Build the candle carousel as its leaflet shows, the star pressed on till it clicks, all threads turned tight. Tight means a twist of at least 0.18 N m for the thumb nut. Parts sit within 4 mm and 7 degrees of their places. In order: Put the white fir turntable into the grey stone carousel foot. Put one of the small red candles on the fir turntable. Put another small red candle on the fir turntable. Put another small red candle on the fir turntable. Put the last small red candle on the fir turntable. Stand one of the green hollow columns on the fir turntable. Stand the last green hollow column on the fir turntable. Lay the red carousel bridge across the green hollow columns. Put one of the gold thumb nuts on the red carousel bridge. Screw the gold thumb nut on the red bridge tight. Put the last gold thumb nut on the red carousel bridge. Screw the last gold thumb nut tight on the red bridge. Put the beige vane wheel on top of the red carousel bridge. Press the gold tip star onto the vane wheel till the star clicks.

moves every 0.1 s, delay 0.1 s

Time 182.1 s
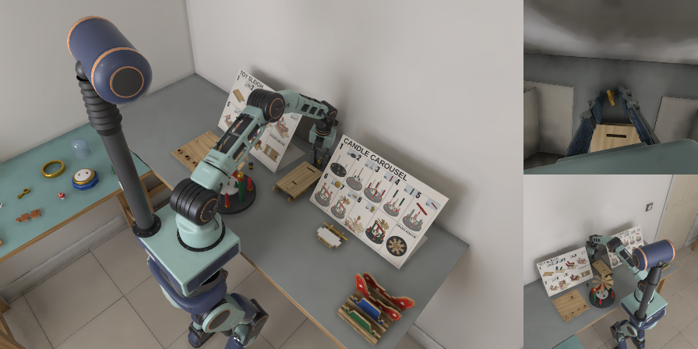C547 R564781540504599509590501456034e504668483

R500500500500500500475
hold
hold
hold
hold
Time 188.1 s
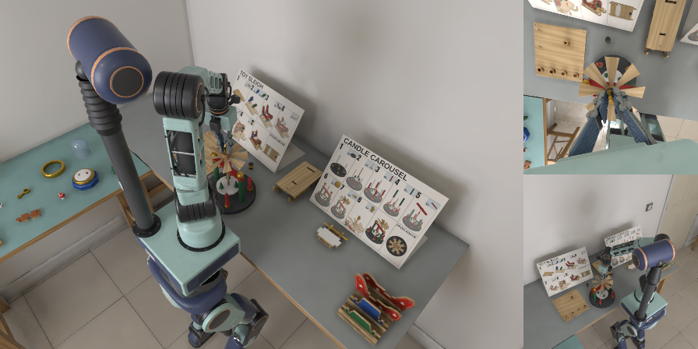C547 R468723497503599510593501464014e458611413

R500508499
R500508500
hold
hold
R501507499
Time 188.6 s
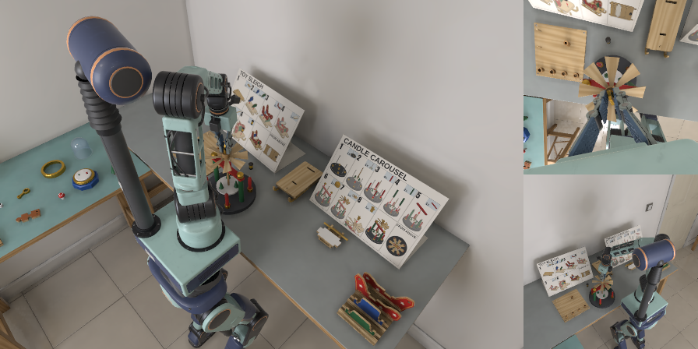C547 R467723497503599510593501464014e458611413

R501503499
R501499499
R500498500
R500498500
hold
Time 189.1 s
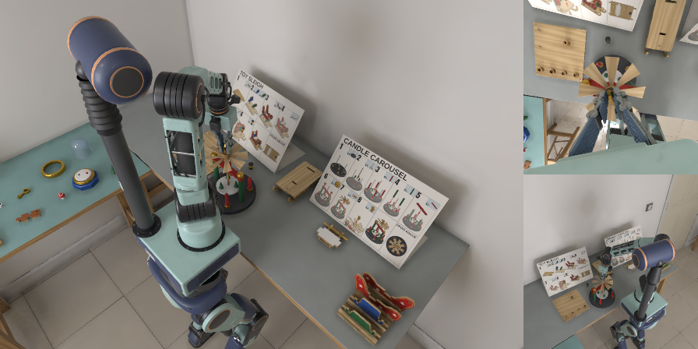C547 R468723496503600509593501464014e458611413

hold
R500500500
R500501500
hold
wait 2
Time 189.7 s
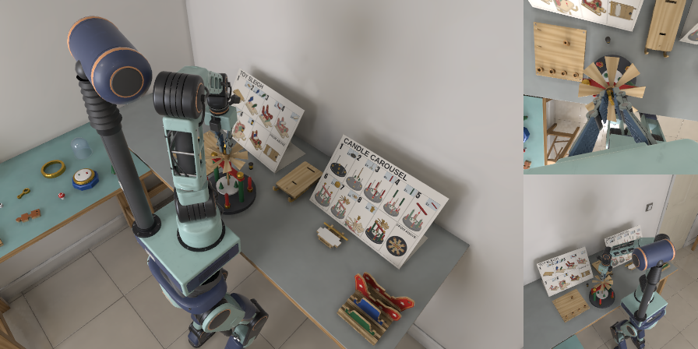C547 R468723496503600509593501464014e458611413

R500500500500500500515
hold
hold
hold
hold
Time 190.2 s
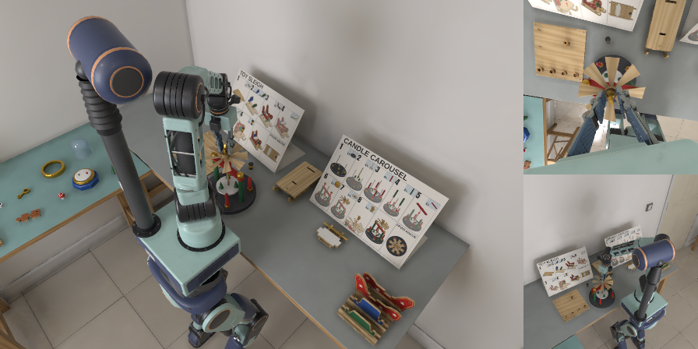C547 R468723496503600509593501464030e458611413

hold
R500493500
R500481500
R503467499e508502483
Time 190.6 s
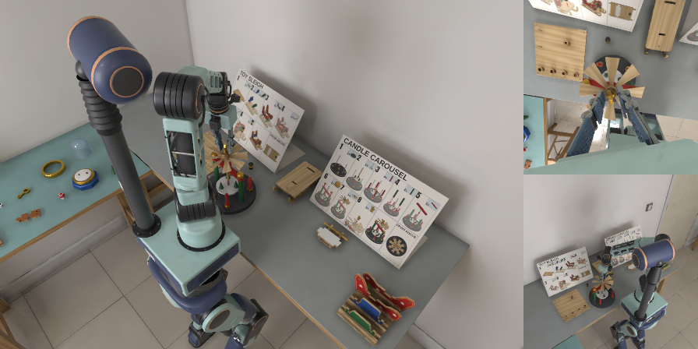C547 R468721496503600509593501464029e458611412

R507456498
R519460494
R536481488
R544495485
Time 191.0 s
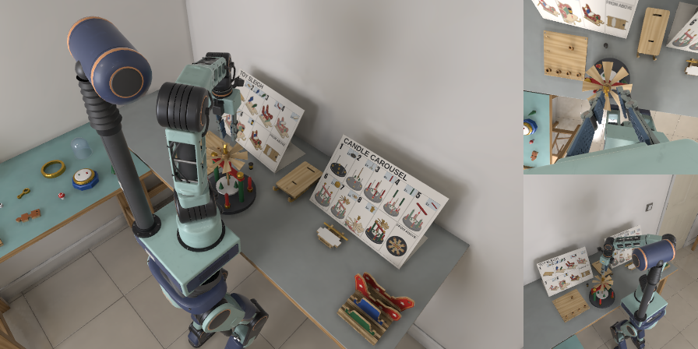C547 R474704494503599510593501465029e461612404

R540500486
R530500490
R519500494
R511501497
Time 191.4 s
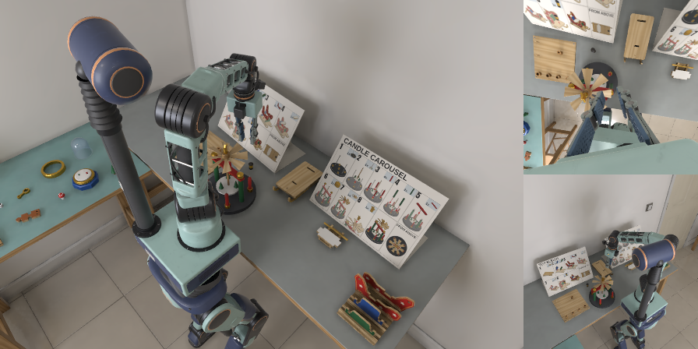C547 R489704489502599510593501464029e462612401

hold
hold
hold
hold
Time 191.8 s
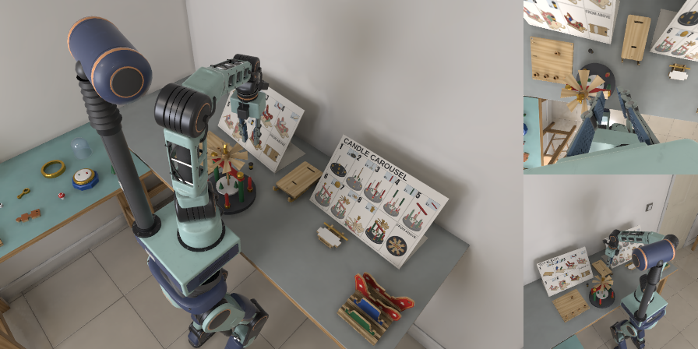C547 R491704489503600510593501464029e462612402

hold
hold
hold
hold
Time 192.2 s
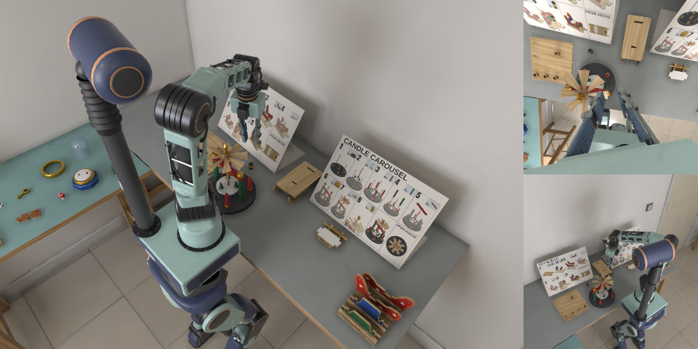C547 R491704489503600510593501464029e462612402

hold
hold
hold
hold
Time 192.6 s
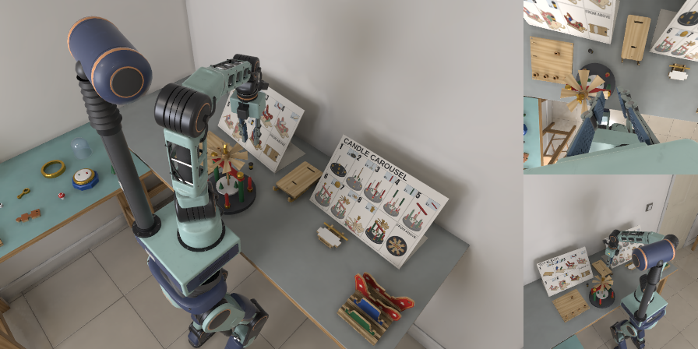C547 R491704489503600510593501464029e462612402

done
